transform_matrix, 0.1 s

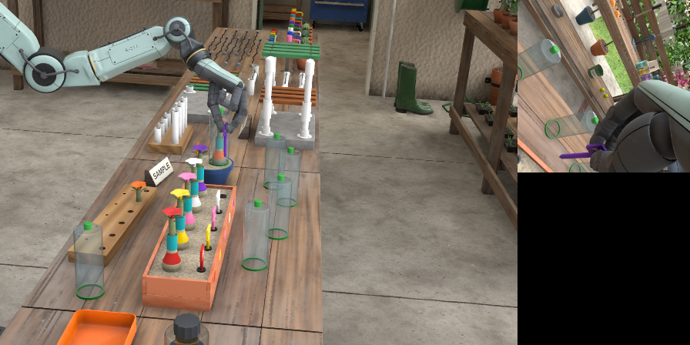R 787 170 255, 14 -46 -88, 98 17 7, 0, tips 19 46 148, 31 66 150, 8 64 150, -13 51 68. Base. Camera 1270 -1466 817, -22 90 -37, 97 25 5
matrix: -0.116 0.984 0.135 0.787 0.874 0.166 -0.457 0.170 -0.472 0.065 -0.879 0.255; gripper: 0.000; thumb: 0.019 0.046 0.148; index: 0.031 0.066 0.150; middle: 0.008 0.064 0.150; ring: -0.013 0.051 0.068
base: 0.000 0.000 0.000

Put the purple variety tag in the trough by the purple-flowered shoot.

matrix: -0.122 0.980 0.154 0.789 0.877 0.179 -0.446 0.173 -0.465 0.080 -0.882 0.198; thumb: 0.020 0.057 0.145; index: 0.030 0.062 0.148; middle: 0.007 0.058 0.147
